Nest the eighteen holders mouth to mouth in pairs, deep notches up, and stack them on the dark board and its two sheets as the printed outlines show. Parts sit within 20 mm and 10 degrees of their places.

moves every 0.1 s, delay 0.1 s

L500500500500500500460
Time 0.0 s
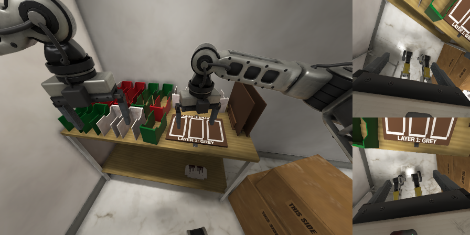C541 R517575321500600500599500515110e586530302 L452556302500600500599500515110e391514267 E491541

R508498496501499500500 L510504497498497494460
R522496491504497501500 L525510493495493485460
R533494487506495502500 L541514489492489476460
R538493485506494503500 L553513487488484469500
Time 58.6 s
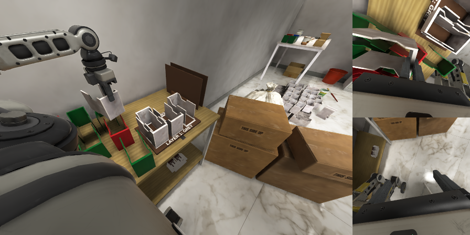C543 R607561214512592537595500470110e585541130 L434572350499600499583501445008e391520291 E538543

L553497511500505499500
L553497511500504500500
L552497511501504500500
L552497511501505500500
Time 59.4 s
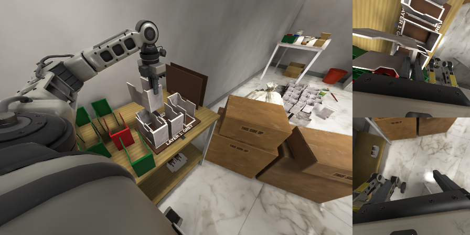C543 R607561214512592537595500470110e585541130 L482569360499600500574500433008e424538327 E538543

L553497511500504499500e543491519
L553496511501505500500e544485516
L553497511501505500500e547487513
L551498511501504500500
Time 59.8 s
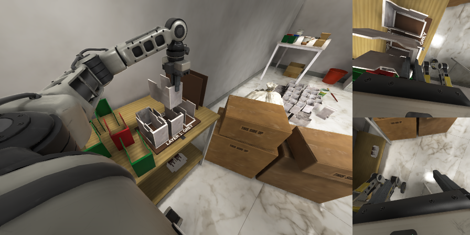C543 R607561214512592537595500470110e585541130 L502568364499600500570500429008e439535333 E538543

L546501510501503500500
L538503508501503500500
L524505505
L512507503
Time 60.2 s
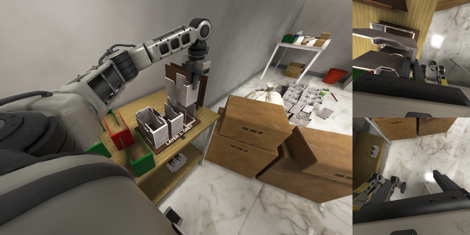C543 R606561214512592537595500470110e585541130 L521569368499600500566501425008e460533335 E538543

L504506501
L501503500
hold
hold
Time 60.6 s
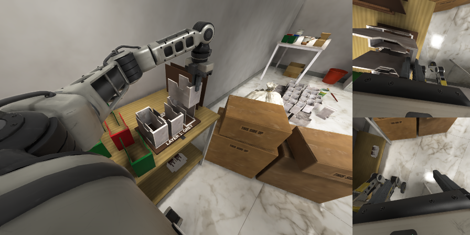C543 R607561214512592537595500470110e585541130 L523571369500600500566501425008e461534335 E538543

L496501501
L494504501499499499500
L495514501
L498525500
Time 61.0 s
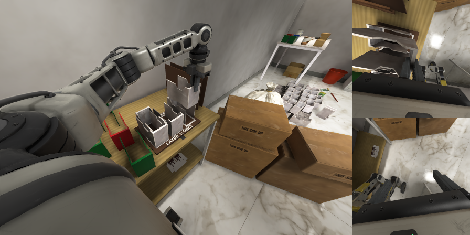C543 R607561214512592537595500470110e585541130 L521573369501600499567499426008e460534335 E538543

L500534500
L500538500
L500539499e496514498
L500539500e498513498
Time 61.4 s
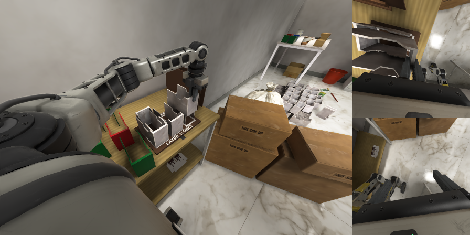C543 R607561214512592537595500470110e585541130 L521588369501600499567499426008e458541335 E538543

L500536500e500513498
L500532500
L500523500
L500513499
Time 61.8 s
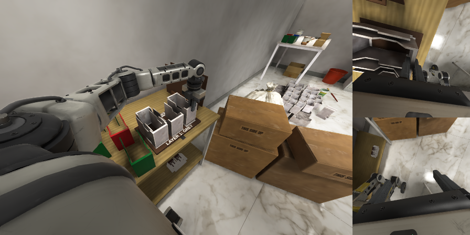C543 R607561214512592537595500470110e585541130 L521603369501600499567499426008e458546334 E538543

L500506500
L500503500500500500511
L500502500500500500500
hold
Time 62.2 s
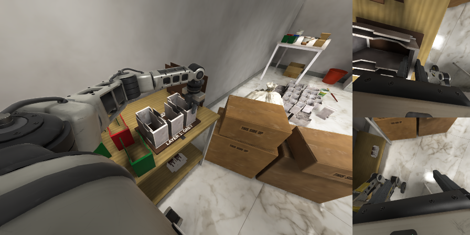C543 R607561214512592537595500470110e585541130 L521606369500600499567499426019e458548334 E538543

hold
hold
hold
L500484500
L497469499500499500500
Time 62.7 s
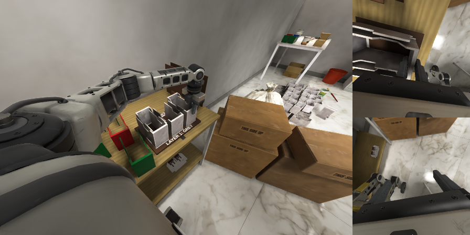C543 R607561214512592537595500470110e585541130 L521603369500600499567499426019e458547334 E538543

L480464497500494500500
L461470494500487500500
L446481492500480500500
L438493491500476500500
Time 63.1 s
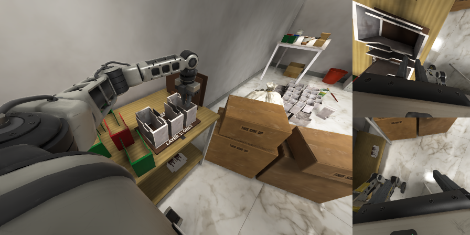C543 R607561214512592537596500470110e585541130 L510591367501600500576500435019e449543334 E538543

L435500490499474500500e441492482
L435501489499474500500e443488477
L435501488499474501500e445484472
L435500487499474501500e449482468
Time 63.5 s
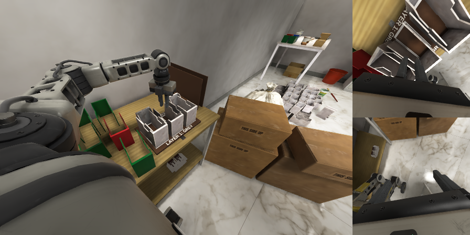C543 R607561214512592537596500470110e585541130 L482591363501600500595499469019e423540326 E538543

L436500486500474500500
L436500484500474500500
L437500482499473500500
L438500481499473500500
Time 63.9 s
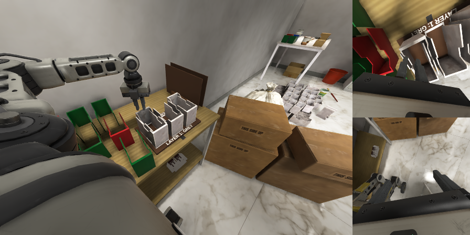C543 R607561214512592537595500470110e585541130 L451591355501600500599499513019e398529306 E538543

L438500481500473500500
L437499480500474501500
L437500478499474501500
L439500477500473500500
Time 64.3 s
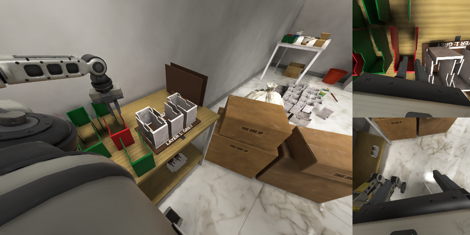C543 R607561214512592537595500470110e585541130 L424591347500600500586500551019e389519286 E538543

L440500475500473500500e491485456
L440500473500474500500e494490459
L441500472500474500500e496493460
L441500471500473501500
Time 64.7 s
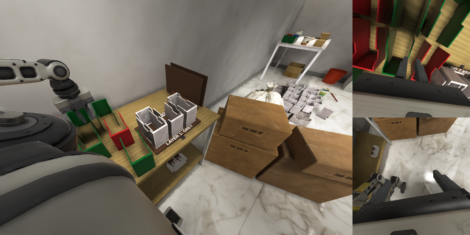C543 R607561214512592537595500470110e585541130 L398591335501600500559499581019e386514267 E538543

L442500470499473501500
L442500470499474500500
L443500468500474500500
L443500466500473501500
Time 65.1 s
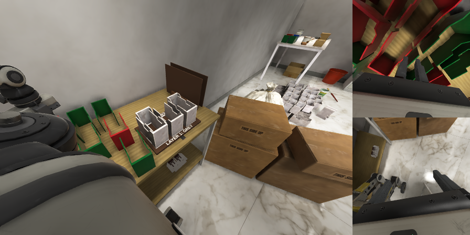C543 R607561214512592537596500470110e585541130 L372591322501600500523500597019e386512255 E538543

L445499465500472501500
L446499464500471500500
L446500463500471500500
L447501462500471500500
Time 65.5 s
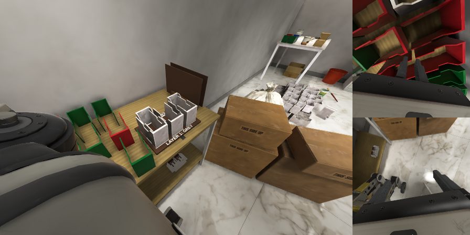C543 R607561214512592537596500470110e585541130 L349591306501600500480500598019e386513249 E538543

L448501462499471501500
L450502464499473501500
L458505470500479501500
L468509476500486500500
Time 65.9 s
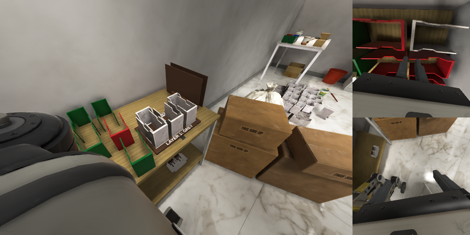C543 R607561214512592537596500470110e585541130 L328592291500600500444500583019e385520250 E538543

L480511486
L491510495
L497507499
L498503499500500501500
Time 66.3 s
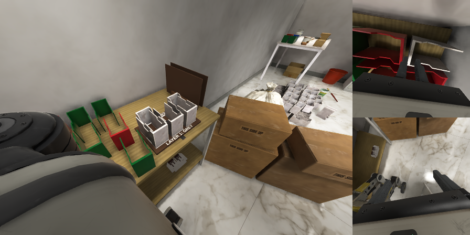C543 R607561214512592537595500470110e585541130 L322596287501600500439500580019e384525253 E538543

L499501500
hold
hold
hold
L499508498
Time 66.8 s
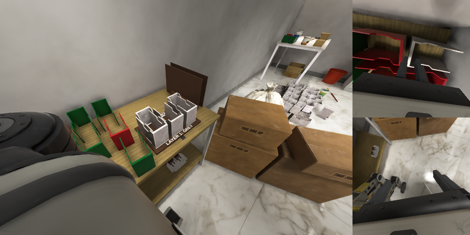C543 R607561214512592537595500470110e585541130 L322596287500600500439500580019e384525253 E538543

L498517497
L498522498
L499522500
L500518500
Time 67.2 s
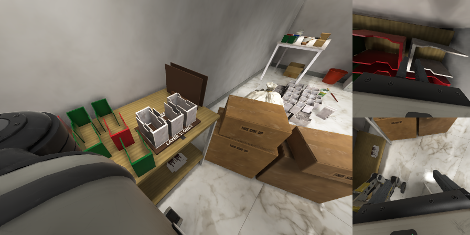C543 R607561214512592537595500470110e585541130 L322602286500600500439500580019e384529254 E538543

L500512500
L500507500499499500500
L500503500
L500501500500500500500
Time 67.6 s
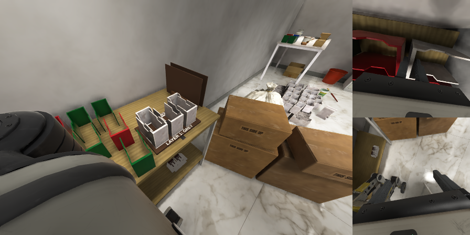C543 R607561214512592537595500470110e585541130 L321608286500600500439500579019e383533255 E538543

hold
L500500500500500500481
hold
hold
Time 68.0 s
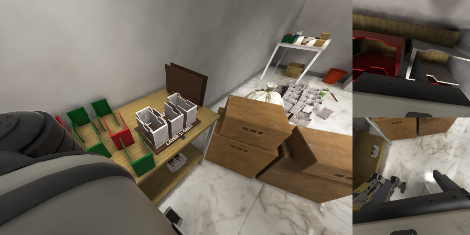C543 R607561214512592537595500470110e585541130 L321608286500600500439500579008e383533255 E538543

hold
hold
hold
L501488500
L501474500
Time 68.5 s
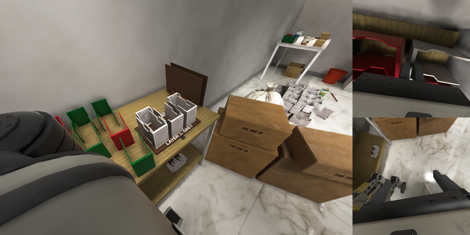C543 R607561214512592537595500470110e585541130 L322607286500600499439500579008e384532255 E538543

L500460499
L500451500
L500446500
L502447502
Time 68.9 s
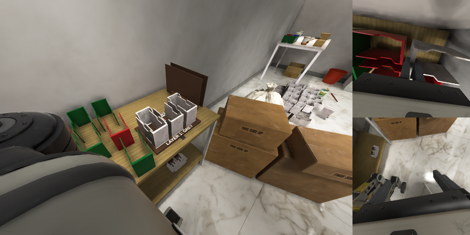C543 R607561214512592537595500470110e585541130 L322590286500600499439501579008e384524253 E538543

L514453513e507468496
L527462525e509467494
L539477534e510471493
L546491539e508478496
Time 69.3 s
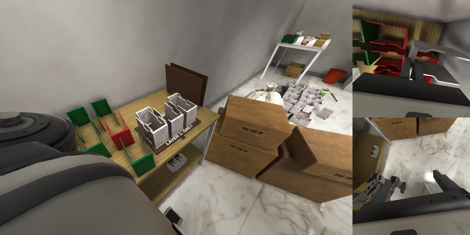C543 R607561214512592537595500470110e585541130 L329571293500600499439500579008e387511251 E538543

L549498542e507481502
L549498542501501500500
L550498542501509500500
L551498541501518499500
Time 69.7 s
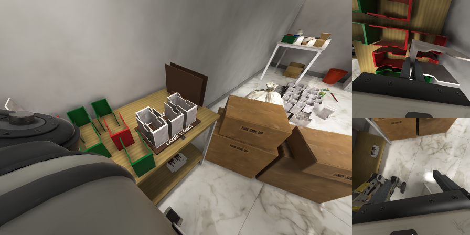C543 R607561214512592537595500470110e585541130 L353570313499600499443500582008e390500253 E538543

L551498540500526499500
L551498538500532500500
L552498537500535500500
L552498535501536499500
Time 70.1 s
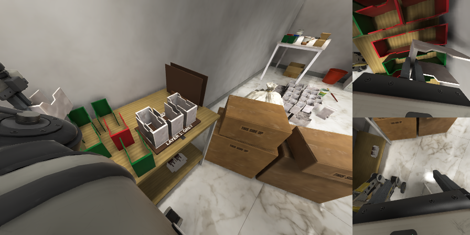C543 R607561214512592537595500470110e585541130 L373569328499600499478501598008e390499259 E538543

L550498533501536499500
L549497532500537500500
L549497531500538500500
L549498530500538499500
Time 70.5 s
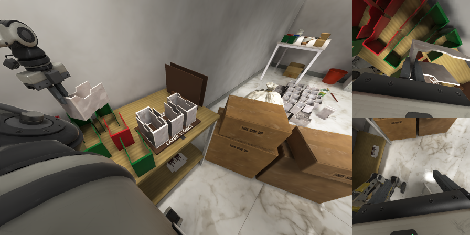C543 R607561214512592537595500470110e585541130 L398568344499600499540501592008e390503273 E538543

L549498530501537499500
L549498530501537500500
L550498529500538500500
L550498528500538499500
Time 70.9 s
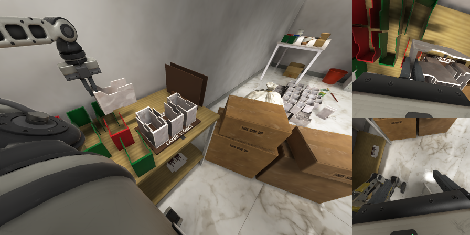C543 R607561214512592537595500470110e585541130 L419567357499600499583501555008e393510290 E538543

L549498526501537499500
L548498524501537499500
L547498523500538500500
L547498523500538500500
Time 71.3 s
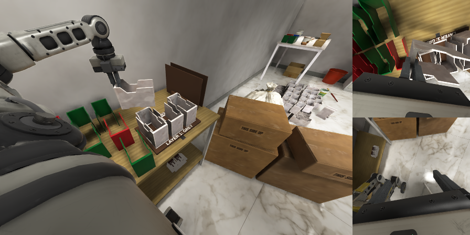C543 R607561214512592537595500470110e585541130 L440567367499600499600501502008e401528309 E538543

L548499523501538499500e543544540
L548499522501538499500e542518533
L547498521500537499500e540504527
L545500520500535499500e538495524
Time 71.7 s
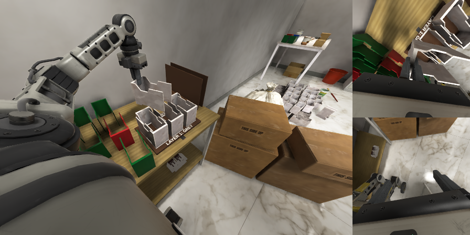C543 R607561214512592537595500470110e585541130 L458566376500600500589500454008e415539321 E538543

L540504518501527500500e531493517
L531507515501517500500e526498512
L519509509500508499500
L509509504
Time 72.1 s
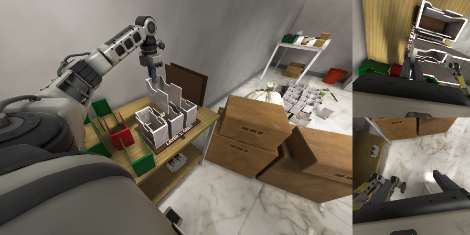C543 R606561214512592537595500470110e585541130 L473568383500600500568500426008e430538330 E538543

L502506501
L501503500500500500500
hold
hold
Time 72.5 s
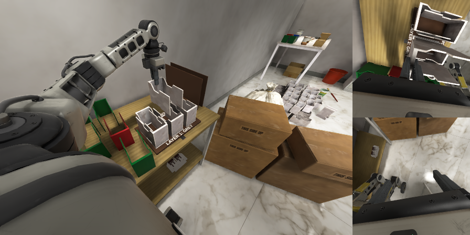C543 R607561214512592537595500470110e585541130 L475571383500600500567500426008e432539330 E538543

hold
L501501501500500499500
L502505503500501499500
L502515502
L501525501
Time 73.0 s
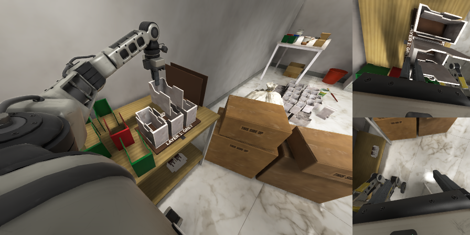C543 R607561214512592537595500470110e585541130 L475574384501600500566500425008e432540330 E538543

L500533500
L500537500
L500539500
L499539500
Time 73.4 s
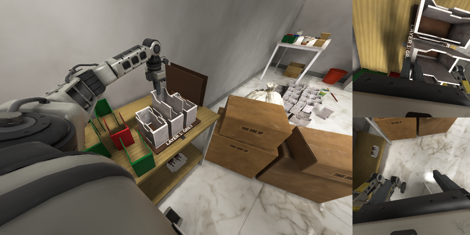C543 R607561214512592537595500470110e585541130 L475587384501600500566500425008e430544329 E538543

L500537499
L500533499
L500523500
L500513500
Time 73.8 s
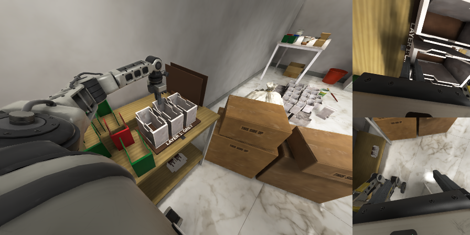C543 R607561214512592537595500470110e585541130 L475603384501600500566500425008e430549328 E538543

L501506500
L500503500500500500511
hold
hold
